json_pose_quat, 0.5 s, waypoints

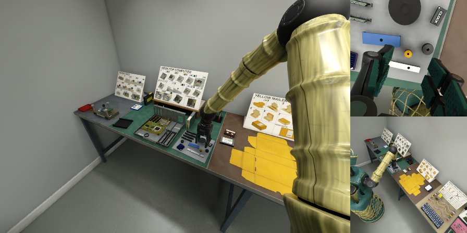R 698 -297 103, 0 0 -100, -71 -70 0, 55. Base. Head -10 35. Camera 137 -16 728, 81 -14 -57, -17 -98 0
{"arm": {"position": [0.698, -0.297, 0.103], "rotation": [0.001, -0.923, 0.386, -0.001], "gripper": 0.055}, "base": [0.000, 0.000, 0.000], "head": [-0.174, 0.612]}

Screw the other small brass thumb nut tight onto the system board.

{"arm": {"position": [0.690, -0.328, 0.101], "rotation": [0.001, -0.780, 0.626, 0.003]}, "head": [-0.172, 0.611]}
